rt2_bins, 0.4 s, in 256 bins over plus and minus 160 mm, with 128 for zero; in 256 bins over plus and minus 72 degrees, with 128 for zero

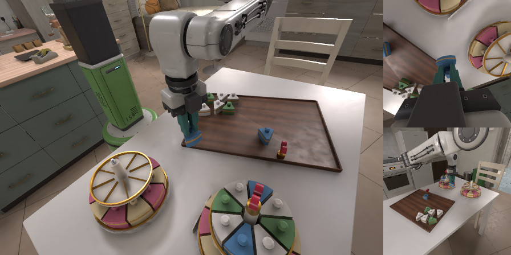R 655 -193 176, 0 0 -100, -33 -95 0, 16. Base. Camera 894 -450 484, -50 56 -66, 80 60 -10

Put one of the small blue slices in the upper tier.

0 110 86 145 128 128 98 222 128 128 128
